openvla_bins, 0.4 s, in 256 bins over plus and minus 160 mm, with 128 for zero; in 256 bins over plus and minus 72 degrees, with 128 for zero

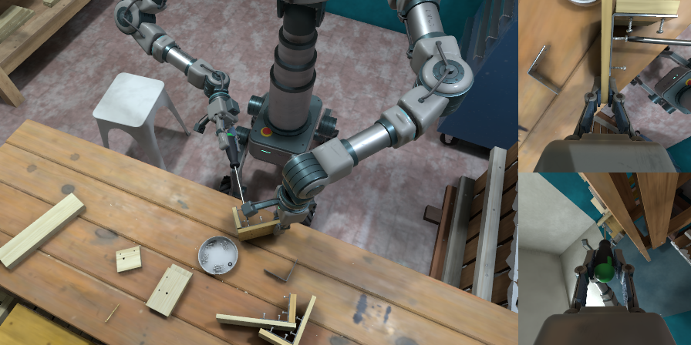R -76 -67 948, 21 84 -50, 59 30 75, 30. L 45 124 855, -18 54 82, -25 -83 49, 8. Base. Camera 1574, 2 -51 -86

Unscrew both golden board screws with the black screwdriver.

128 126 126 107 56 171 0 128 128 128 128 128 128 0 128 128 128
